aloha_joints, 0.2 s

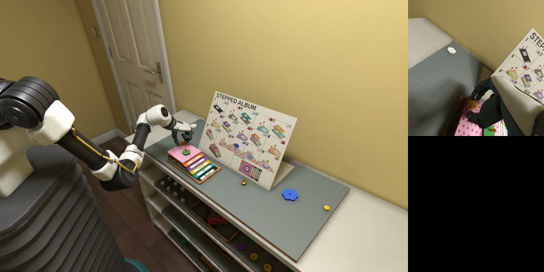R joints 10 18 92 -8 -74 46, 477 -411 888, 0 0 -100, 72 -69 0, 32, tips 15 22 125, 24 69 125, 6 69 125, -10 40 66, -21 39 59. Torso joints 440. Base. Camera -468 -675 1558, 82 14 -56, 11 -99 -8
[0.167, 0.318, 1.601, -0.138, -1.297, 0.794, 0.34, 0.015, 0.022, 0.125, 0.024, 0.069, 0.125, 0.006, 0.069, 0.125, -0.010, 0.040, 0.066, -0.021, 0.039, 0.059, 0.440, 0.000, 0.000, 0.000]

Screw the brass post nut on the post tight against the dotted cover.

[0.168, 0.318, 1.604, -0.137, -1.302, 0.792, 0.31, 0.015, 0.024, 0.125, 0.024, 0.069, 0.125, 0.006, 0.069, 0.125, -0.010, 0.040, 0.066, -0.021, 0.039, 0.059, 0.440, 0.000, 0.000, 0.000]
